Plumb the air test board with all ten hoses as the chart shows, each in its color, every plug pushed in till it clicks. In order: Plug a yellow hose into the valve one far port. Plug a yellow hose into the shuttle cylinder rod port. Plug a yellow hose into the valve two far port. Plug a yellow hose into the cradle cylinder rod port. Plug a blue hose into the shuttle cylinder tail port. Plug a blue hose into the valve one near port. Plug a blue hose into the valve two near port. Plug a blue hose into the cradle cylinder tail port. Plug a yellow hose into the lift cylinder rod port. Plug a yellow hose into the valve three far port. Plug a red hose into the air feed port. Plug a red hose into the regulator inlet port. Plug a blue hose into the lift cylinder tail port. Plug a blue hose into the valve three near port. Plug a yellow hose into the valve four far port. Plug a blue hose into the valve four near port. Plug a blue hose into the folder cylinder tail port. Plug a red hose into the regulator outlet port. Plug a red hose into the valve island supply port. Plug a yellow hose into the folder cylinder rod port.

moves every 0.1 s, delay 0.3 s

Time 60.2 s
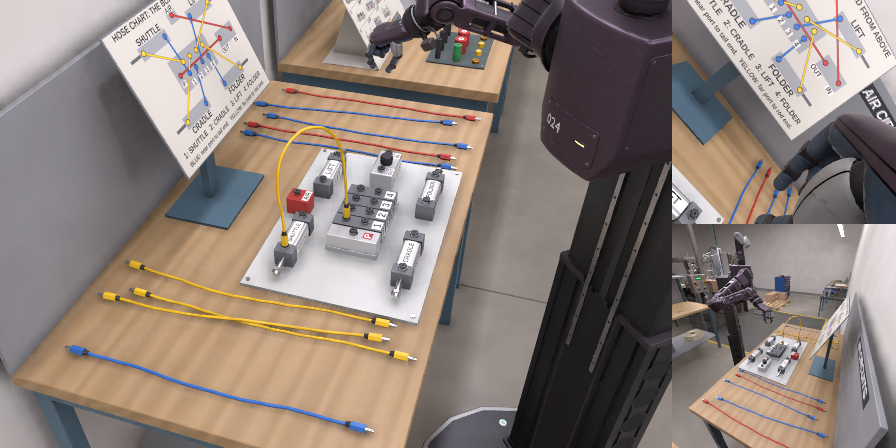C539 R531656581491597524406484529011t513523605i513556606m506536562r492534555l482533550e621637560

B492495484
hold
hold
hold
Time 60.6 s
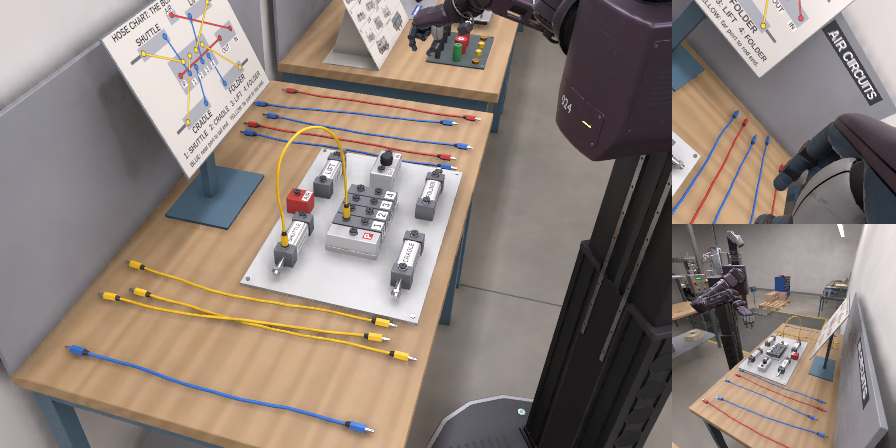C539 R549656595493597525409484538011t513523605i513556606m506536562r492534555l482533550e635637565

hold
hold
hold
hold
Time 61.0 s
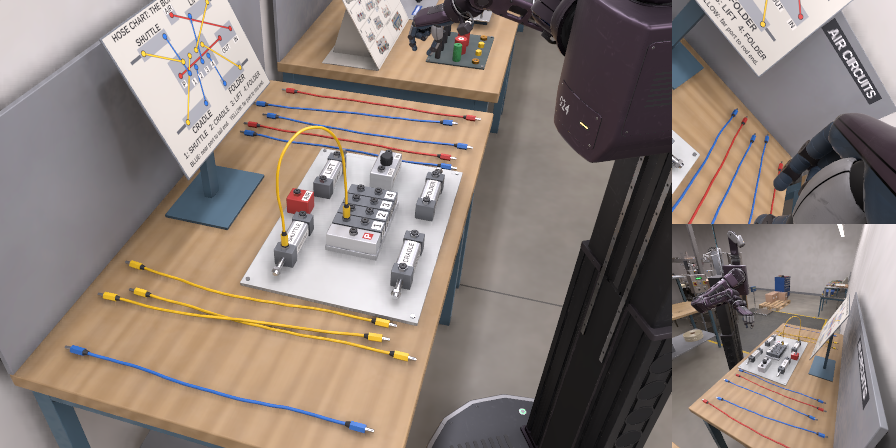C539 R547656594494597525409484538011t513523605i513556606m506536562r492534555l482533550e635637565

hold
R494506495495502501500t500498500i500502500
R490513491490504502500
R485520482485502504500t500498500
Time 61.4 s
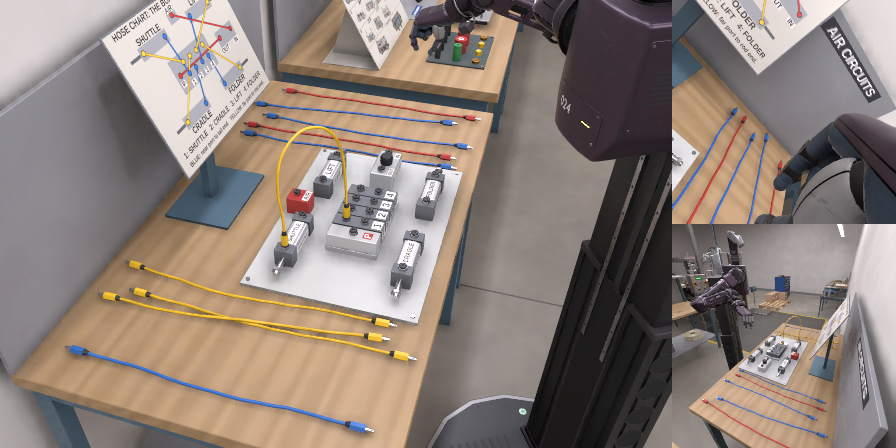C539 R548656594494597525409484538011t513523605i513556606m506536562r492534555l482533550e635637565

R482524471483499506500
R480524457484494507500
R480521447486489506500
R480517441488484505500
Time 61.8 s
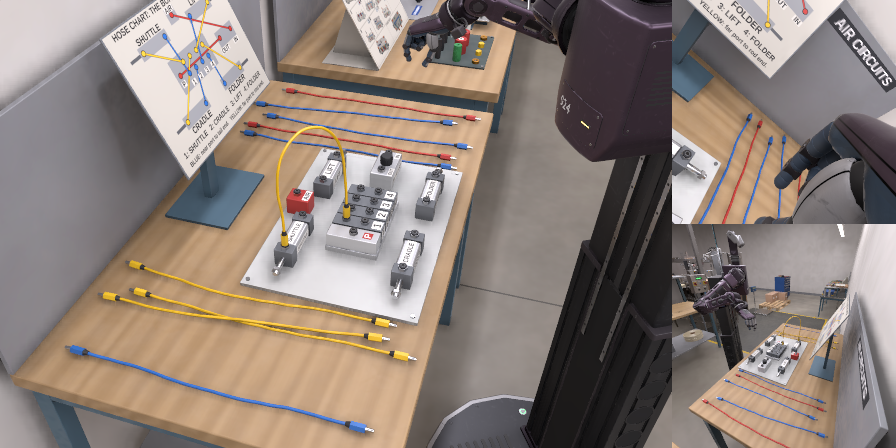C539 R542664588489599507411487543014t512521605i513558606m506536562r492534555l482533550e632642564

R480515439490481503500
R481514439493478501500
R481513437494476499500
R482512436495474497500
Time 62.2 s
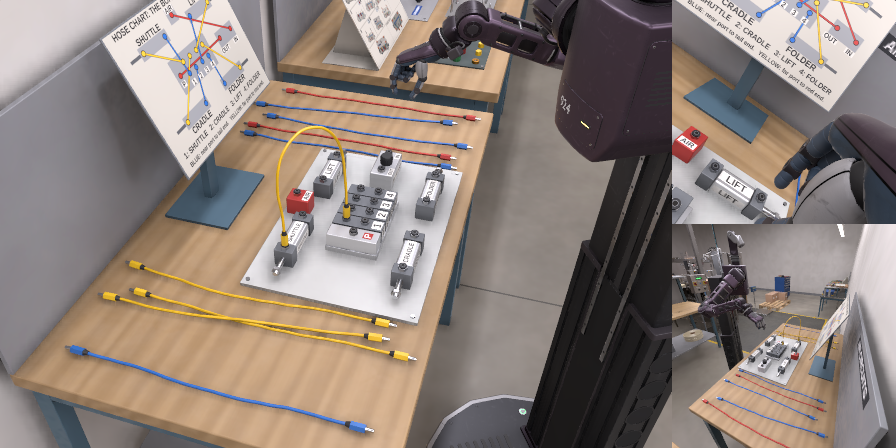C539 R534671565483598487405487527014t512520605i513558606m506536562r492534555l482533550e629648560

R482512436496473496500
R483513436497472495500
R483514436497472494500
R484515436497471493500
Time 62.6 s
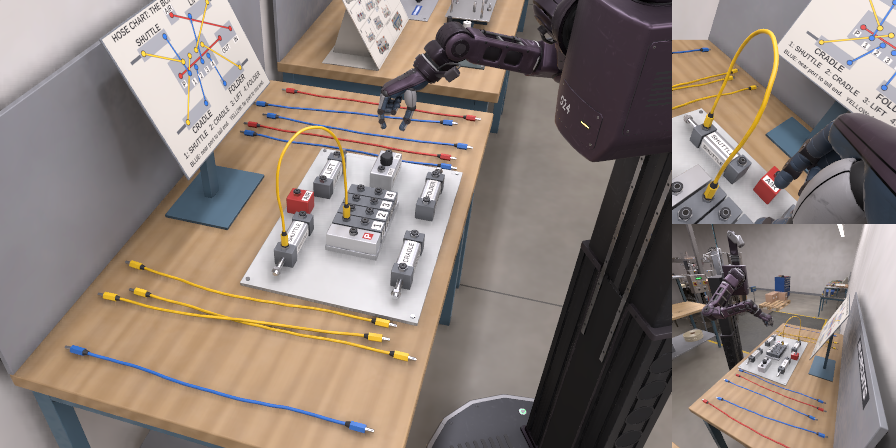C539 R527677539492597476401491494014t512520605i513558606m506536562r492534555l482533550e617650565

R485517437498470493500e437508498
R486520437498470493500e437513486
R486522438498470493500e439517474
R488526439498470493500e440513470
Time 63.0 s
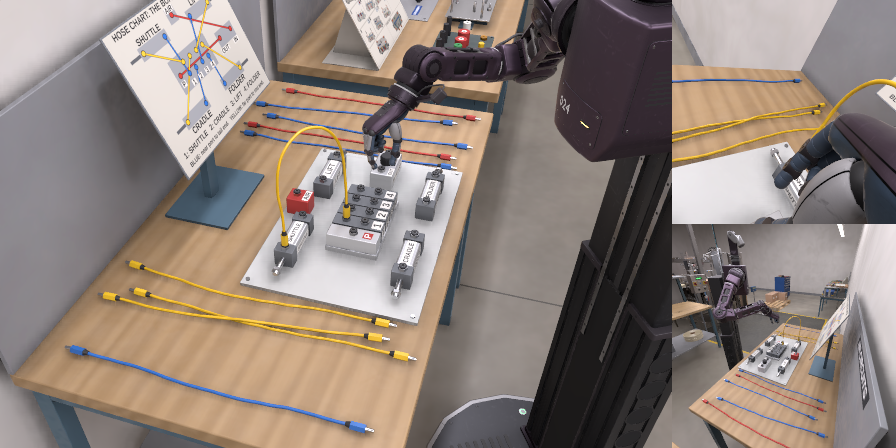C539 R521683514512595473410499456014t512520605i513558606m506536562r492534555l482533550e594652568

R489531441499470494500e441507468
R491538446499471495500e448507462
R493544451499473495500e455507456
R496550460499477496500e466507455
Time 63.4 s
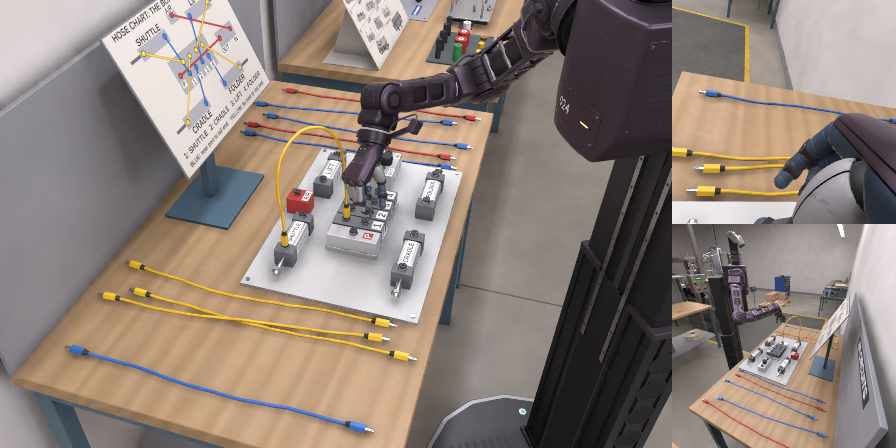C539 R517694490532593480436505423014t512520605i513558606m506536562r492534555l482533550e570657557

R497553470500482498500
R500551480500489500500
R501543488
R502535495500499501500
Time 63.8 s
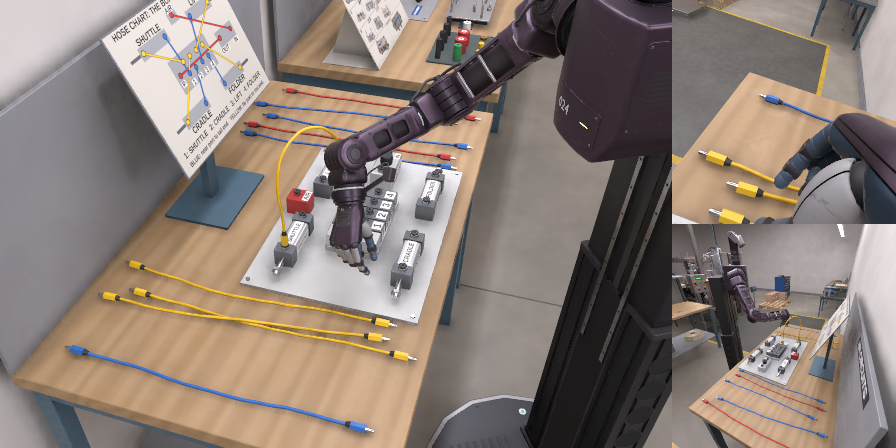C539 R514713474542590491465507407014t512520605i513558606m506536562r492534555l482533550e554661538

R501525498
R501514499
hold
hold
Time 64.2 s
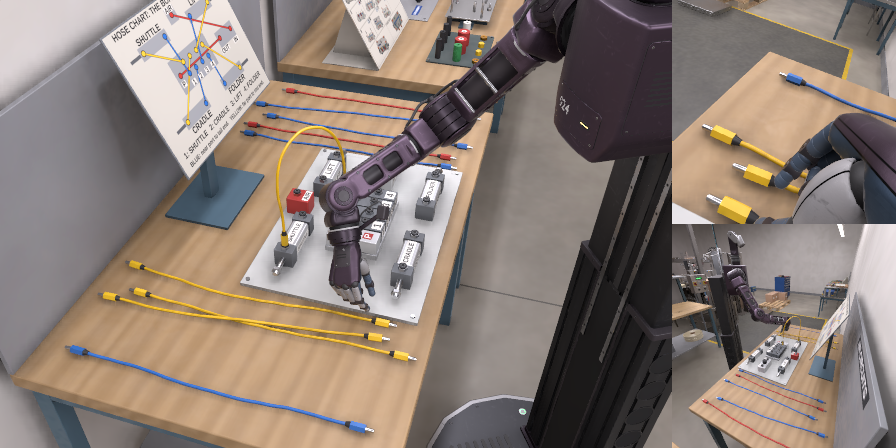C539 R515728471543590493469507405014t512520605i513558606m506536562r492534555l482533550e553664528

hold
hold
hold
hold
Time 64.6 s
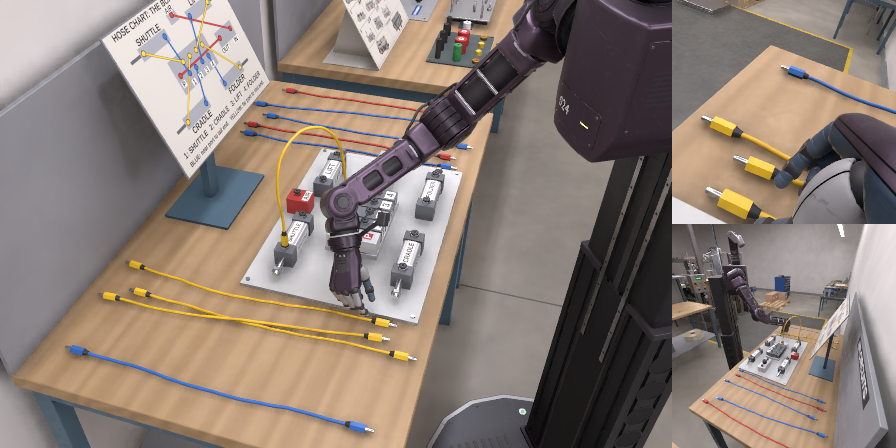C539 R515730471542590493469507405014t512520605i513558606m506536562r492534555l482533550e553664528

hold
R505506497
R509511495501499500500
R512514493
R511514493
R510515495
R508514497
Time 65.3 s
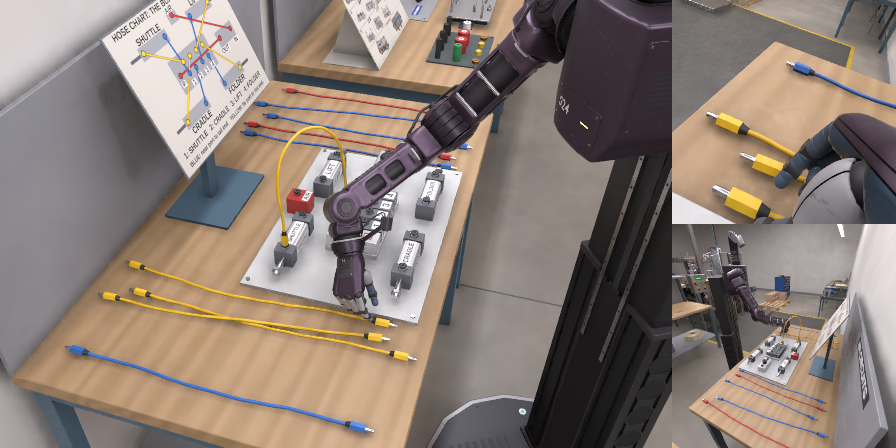C539 R517733469542590494470507405014t512520605i513558606m506536562r492534555l482533550e554665526

R505509496
R505509494500499500500
R504509493
R504509492t499504500
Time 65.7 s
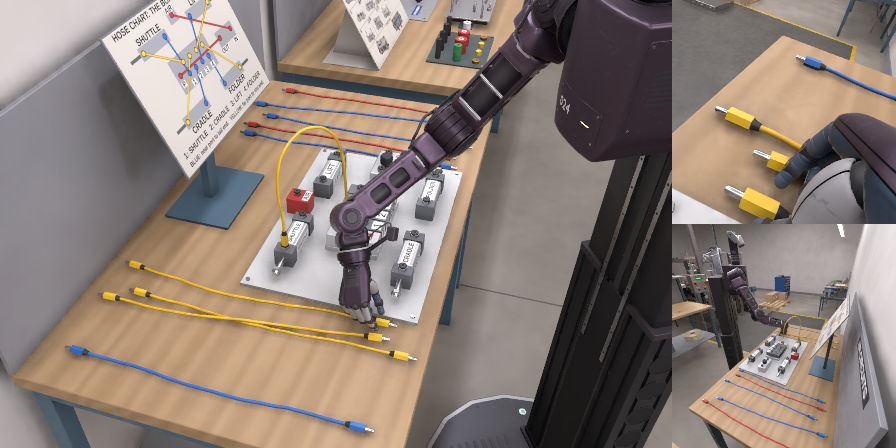C539 R519736468542591494470508405016t513519604i513558606m506536562r492534555l482533550e555666524

R504509492t498507500
R504508492t498510499
R504508492t498514499
R503508492t498518498
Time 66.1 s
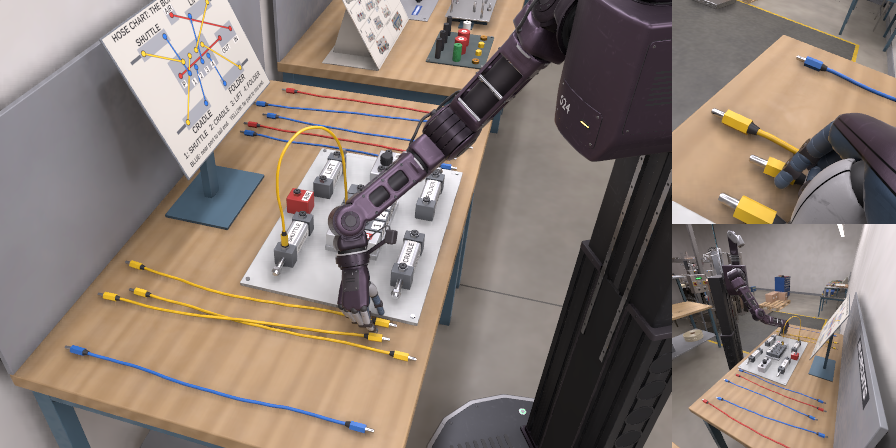C539 R518737466542591495471509405024t514511605i513558606m506536562r492534555l482533550e554665521

R504506495t498521498
R505505499t498525497
R504505500
R501502501t500502500
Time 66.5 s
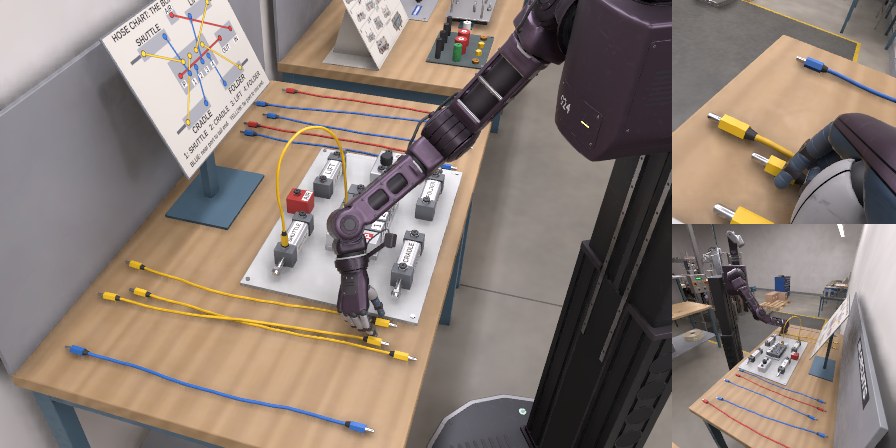C539 R518737464542590496471509405023t513511605i513558606m506536562r492534555l482533550e553665519

Rt500493501
R501502500t501491502i499502500
Rt501493501
hold
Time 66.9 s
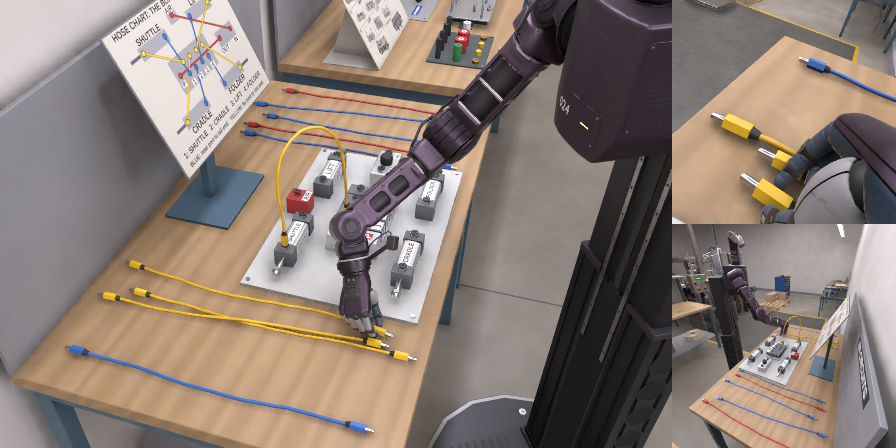C539 R519738464542590494471507405007t512527604i513558605m506536562r492534555l482533550e554666520

hold
Ri499502500
R500503500
R500506499i499503500
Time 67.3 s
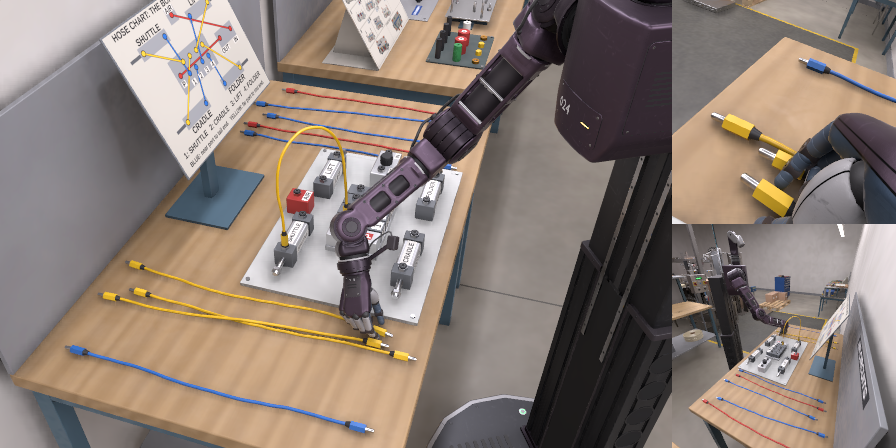C539 R519738464542590493471507405014t513520605i513557605m506536562r492534555l482533550e554666520

R500508498
Ri498504501
R500507500
Ri497507502
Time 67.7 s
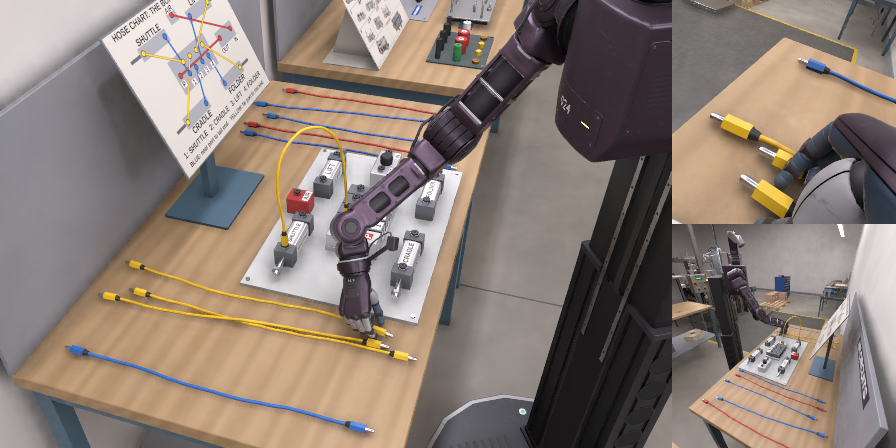C539 R519739463542590493471506405013t513520605i514555604m506536562r492534555l482533550e554666518

Ri497508502
Rt499504499i497507502
Rt500507500i499501502
Ri499500502
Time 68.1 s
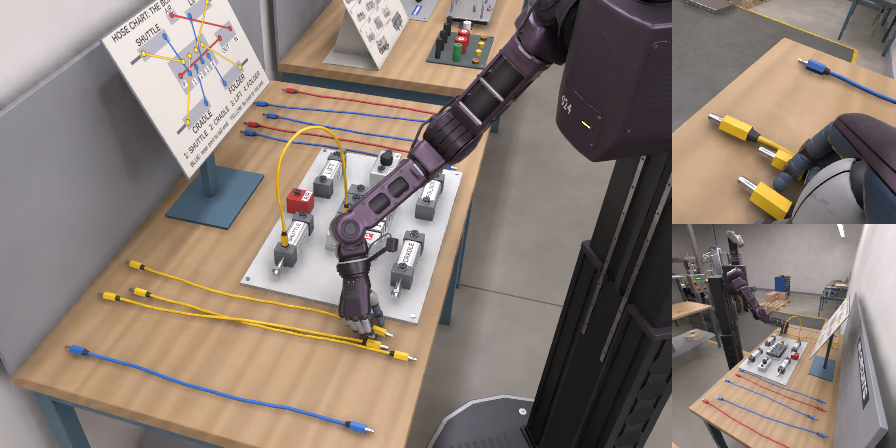C539 R519739463542590493471506405014t513519605i514554604m506536562r492534555l482533550e553666518

Rt500505500i499500501
Rt499506500i499498501
Rt499502500i499498501
Ri499500501
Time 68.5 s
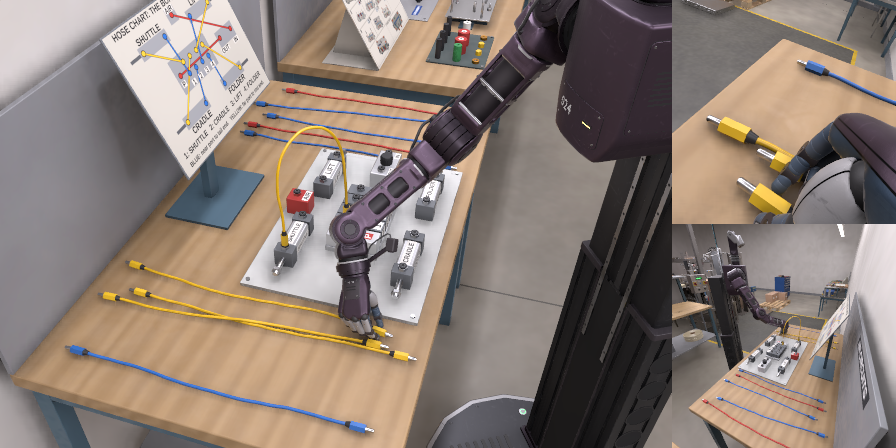C539 R519738462542590492471506405008t513524605i514551605m506536562r492534555l482533550e553666518

Rt500511497i500494498r500500499l500500499
Rt502524491i503483492m500500498r500500498l500500498
Rt504534484i505474485m500500497r500500497l501500498
Ri504473485l501500498
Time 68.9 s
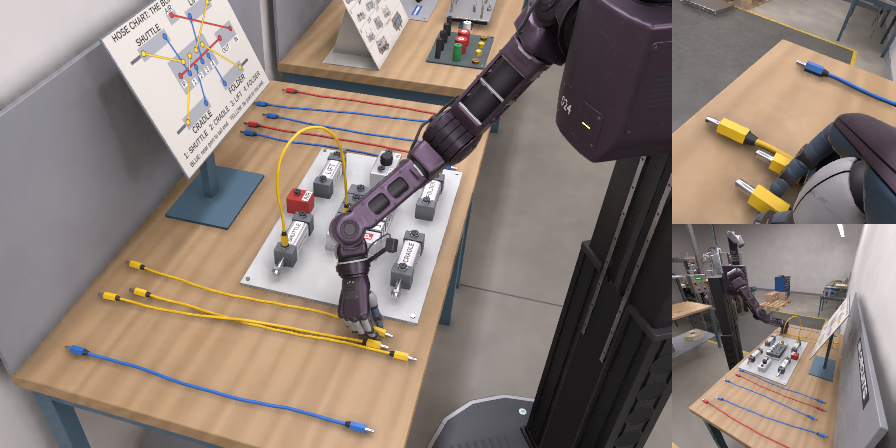C539 R518738462542591492470506405006t513524605i514550605m506536562r492534555l482533550e553666518

Ri503472485m500500497r500500498l501501498
Rt502530485i504474486m500500497r500500498
Rr500500498l500500498
hold
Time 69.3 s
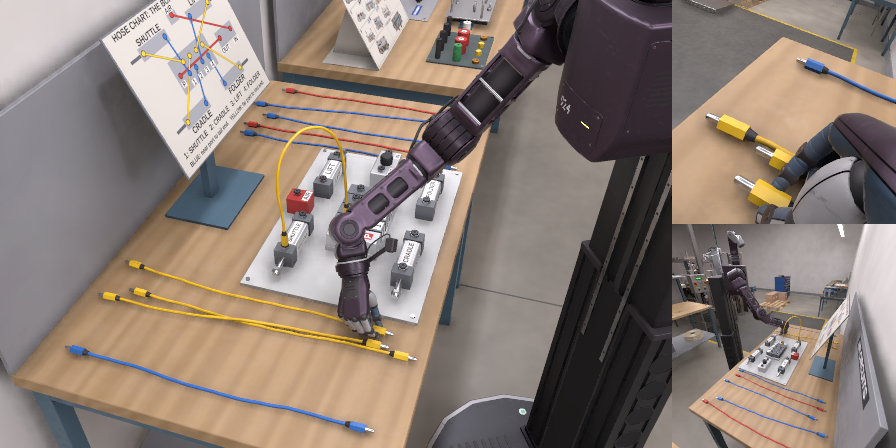C539 R518739463542590493470506405002t514528604i515549604m506536559r492534552l483533548e553666518

Rm500500497r500500498l500500498
hold
R502506502
Rm500501498r499501498l500501498
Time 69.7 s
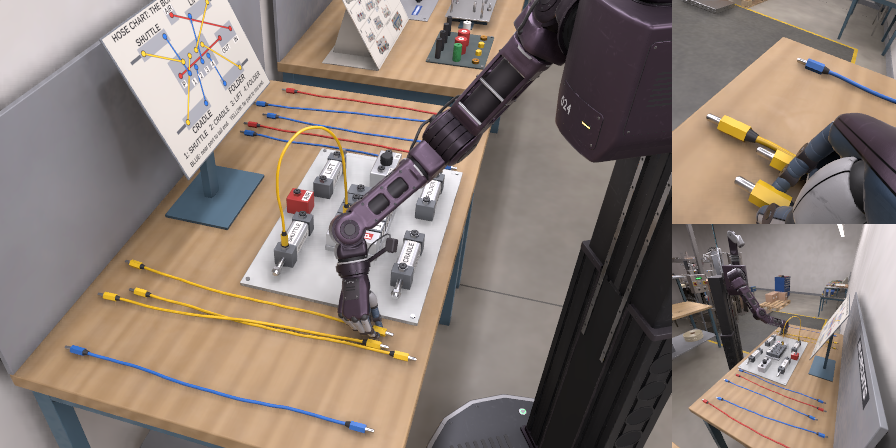C539 R519739462542590493471506405002t514528604i514548604m506536556r492534550l482533546e553666518

hold
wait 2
Rr500501499l500501499
R501503502
R501498502
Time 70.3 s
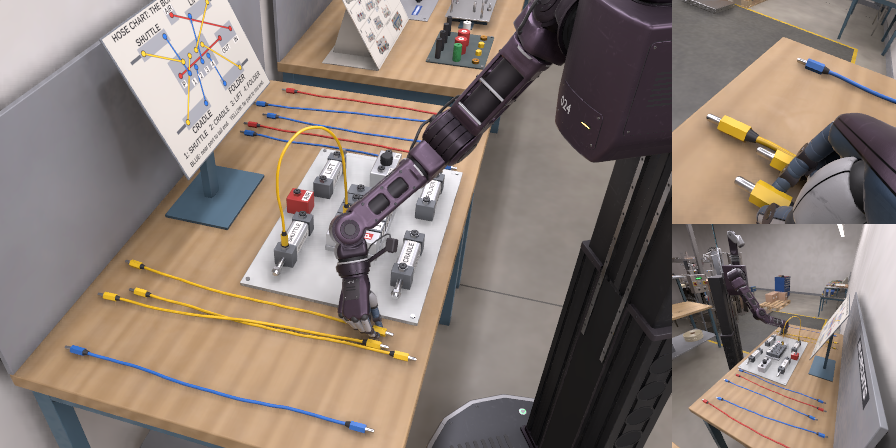C539 R519739462542590493470506405002t514528604i514548604m506538553r491535548l482534543e554666518

R501483502
R501465500r500501500
R502466500t506528487i505475487
R502483500t508530485i505473485
R501496499
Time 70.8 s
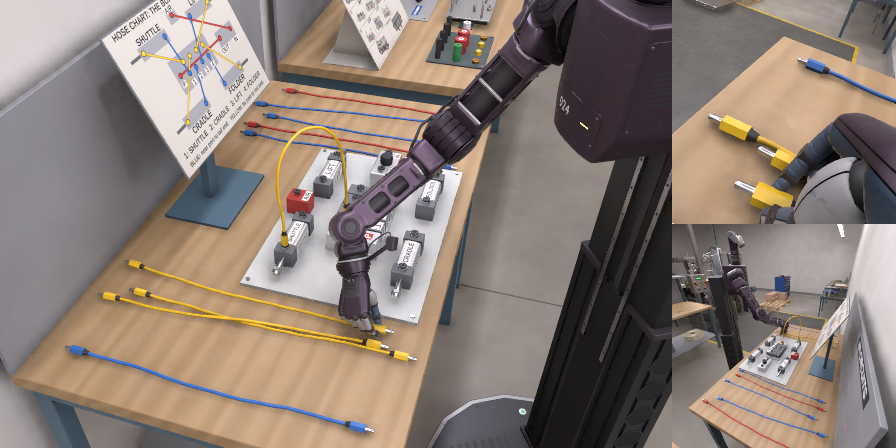C539 R519734463542590494470507405002t510529604i514549604m506538553r491535547l482535542e555666524

Rt508525489i504478489
Rt507517494i502485494r500500499
Rt506514496i501489496
Rt505514495
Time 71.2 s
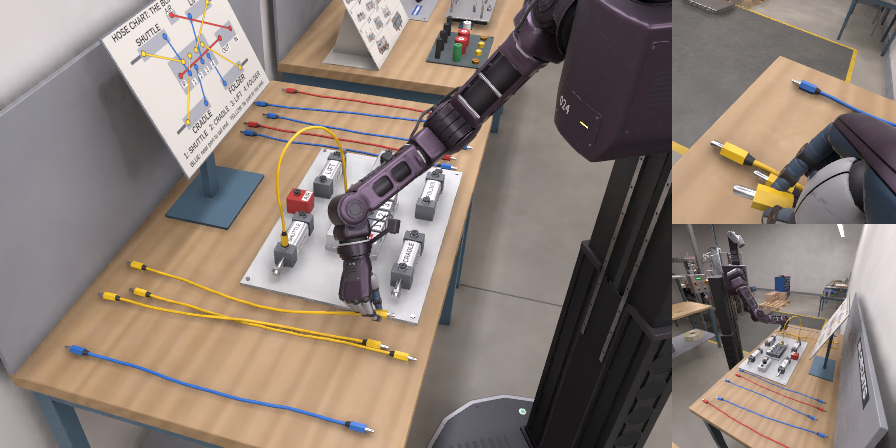C539 R519728463542590494470507405002t510529604i514549604m506538553r492536547l482535542e555665526

hold
Rt502514495
hold
hold
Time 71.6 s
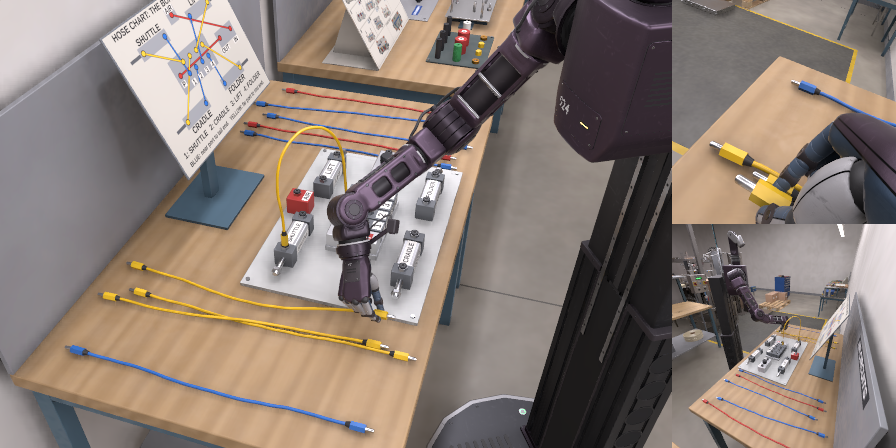C539 R519728463542590494471507405003t515528604i513550605m506538553r492536546l482535542e555665526

hold
Rt500513496i502487495
hold
hold
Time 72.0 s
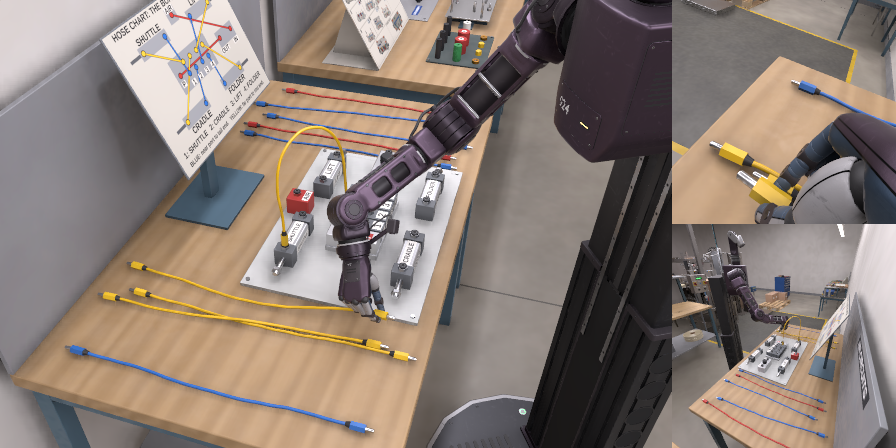C539 R519728463542590494471507405002t515529604i513550605m506538553r492536546l482535542e555665526

hold
hold
hold
hold
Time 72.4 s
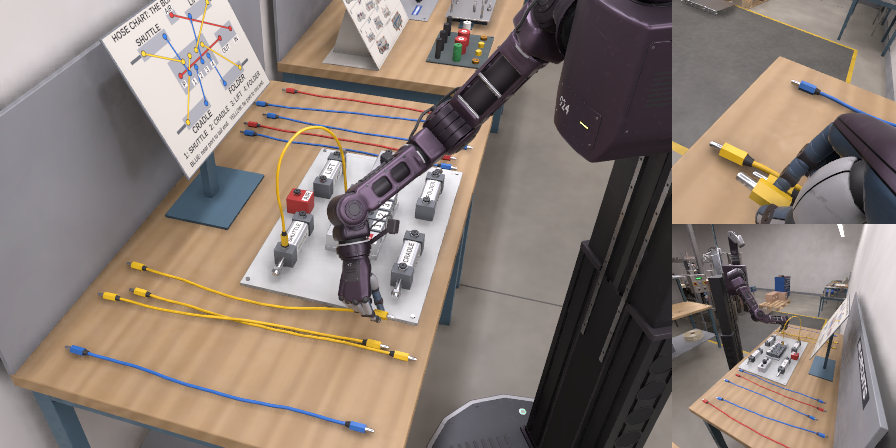C539 R519728463542590494471507405003t514528604i513550605m506538553r492536546l482535542e555665526

hold
hold
hold
hold
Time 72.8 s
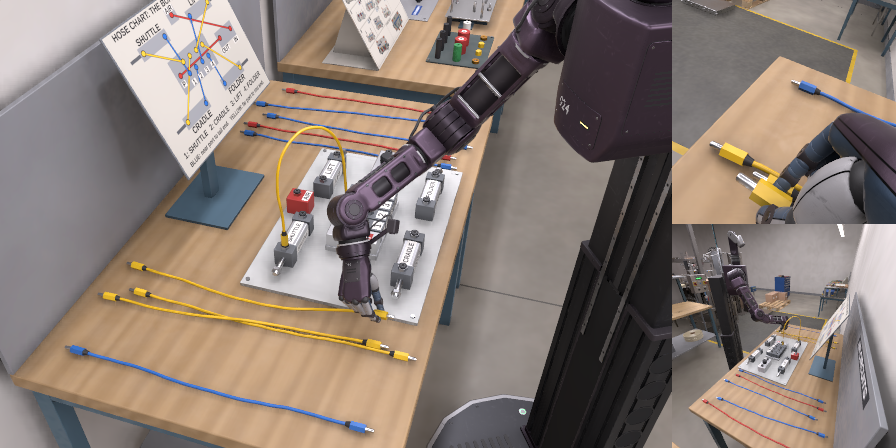C539 R519728463542590494471507405003t514528604i513550605m506538553r492536546l482535542e555665526

hold
R506490494
R512480488499499501500
R519470482492496504500
R522465478485491507500t501515494i503485494
R524459475479487510500t501519493i503482493r500500501
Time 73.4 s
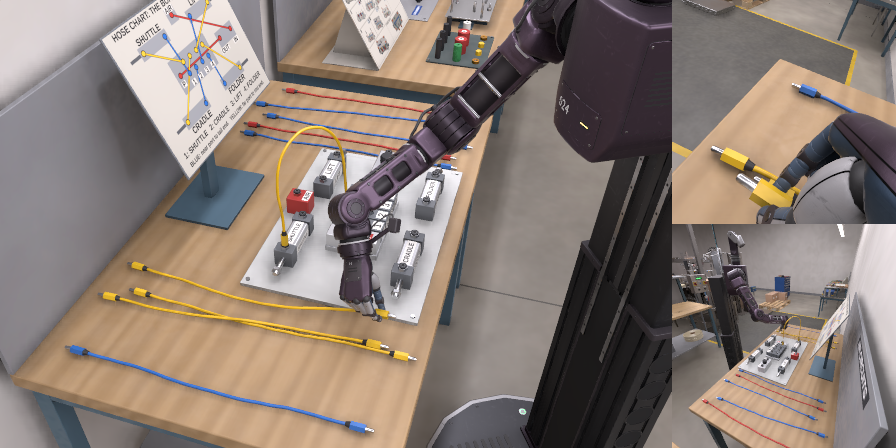C539 R521724461542591494471507405003t513528604i513550605m506538553r492536546l482535542e556665528

R523455474476486514500t502522491i504480490
R515455486477486518500t503524489i504477488
R506457504480488522500t504527487i505474486
R496464529487491523500t505530485i506473485
